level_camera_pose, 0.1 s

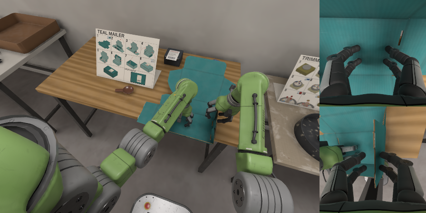R 255 579 383, -14 97 19, 93 19 -30, 32, tips 19 -24 146, 18 24 146, -18 24 146, -18 -24 146. L 112 708 435, 0 100 0, -95 0 31, 57, tips 18 36 147, 18 -37 147, -18 -36 147, -18 35 147. Base. Camera 1506, 0 80 60, 100 0 0
R564645346486597519593519470032t500500500i500500500m500500500r500500500 L528677359500600500405500531057t500500500i500500500m500500500r500500500 B500500500

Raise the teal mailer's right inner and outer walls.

R574646340474594524589533469031m500498500 L528680358499600500405500531067i500491502r500506502
